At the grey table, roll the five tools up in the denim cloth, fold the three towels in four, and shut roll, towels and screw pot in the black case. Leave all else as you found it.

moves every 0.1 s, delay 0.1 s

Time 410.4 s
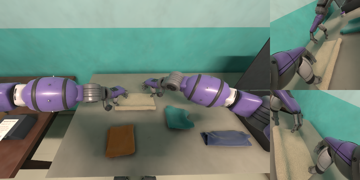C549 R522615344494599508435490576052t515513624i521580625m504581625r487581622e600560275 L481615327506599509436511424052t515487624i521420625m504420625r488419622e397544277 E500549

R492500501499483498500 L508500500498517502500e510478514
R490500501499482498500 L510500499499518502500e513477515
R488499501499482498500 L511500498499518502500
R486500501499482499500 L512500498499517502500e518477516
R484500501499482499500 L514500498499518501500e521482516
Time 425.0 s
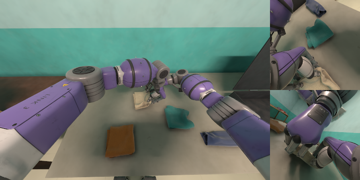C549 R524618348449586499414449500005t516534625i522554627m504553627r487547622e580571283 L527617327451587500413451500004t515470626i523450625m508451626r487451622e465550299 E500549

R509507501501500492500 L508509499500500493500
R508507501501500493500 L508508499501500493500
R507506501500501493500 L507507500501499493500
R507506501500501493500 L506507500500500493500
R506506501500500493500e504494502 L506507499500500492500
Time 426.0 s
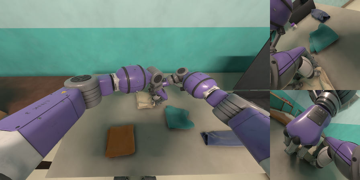C549 R531623348468595500405468500004t516533625i522553626m504553627r487547622e584567283 L533623327470595500405470500004t515469626i523450625m508450627r487451622e460557297 E500549

hold
R500499501t502525491i498485494m500494496r500504500 L501500499t502473490i497509496m496507496r500498500
R500498501t500508496i499501498m500505498r499514501 L501499499t501489496i498496499m496495498r500492500
R500497501t499495499i499511500m500512500r500517501 L500498500t500503499i500486500m498487500r500484500
R500496501t499492499i498511498m500512499r500516500 L500497500t501506499i499486499m499485498r501487499
R500496500t499491500i499513498m500511499r501508499 L500496500t501508499i499487499m499487498r501491499
R500497500t500495500i500508499m500505499r501504499 Lt500504500i499494500m499493499r500495499
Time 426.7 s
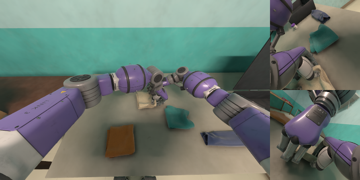C549 R531622349468595500405468500021t515528624i521563625m504565625r487565622e584567283 L534622327470595500405470500021t515472624i521435625m505435625r487436622e460557297 E500549

Rt500499500i500503500 Li500499500m500499500r500497500
Ri500499501m500499501r500501500 Lt500498501i500499501m500499501r500501500
Lt500493499i500501500m500501500
R500499500t500496500i500504500m500504500r500505500 L500499500t501491499i500502500
R500494500t500490500i500510500m500510499r500511500 L500494500t500499499i500499500m500497500r500497500
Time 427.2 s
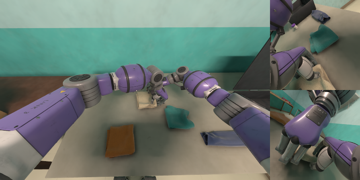C549 R531621349468595500405468500027t515526624i521568625m504568626r488568622e584567283 L533621327470596500404470500024t515471624i521432625m504431625r488434622e460557297 E500549

R501489500t500485500i500515500m500515499r500512500 L500488500t500513501i500490500m500490500r500488501
R501486500m500511500r500511500 L500486500t499521501i500485500m500486500r500485500
R500487499500500499500 L499487500500499500500t500518501i500487500m500489500r500488500
R499488500500503498500 L497488499500496498500r500492499
R499488501499507496500m500501500 L492488498501493495500i500498500e478495502
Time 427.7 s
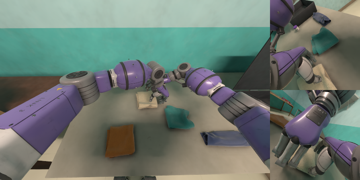C549 R531615348469595500405469501057t515511624i521583625m504583625r488583622e587565283 L533615327471596500404471498055t515487625i521418625m504418625r488419622e458554298 E500549

R498488502498511493500 L481488493502490492500r500498500
R497487504498513491500 L470488489502487491500
R495488506498514491500 L462489485501486490500
R495489507498514492500e507485503 L458489483501486490500
R496491507498514492500 L458491482502486490500
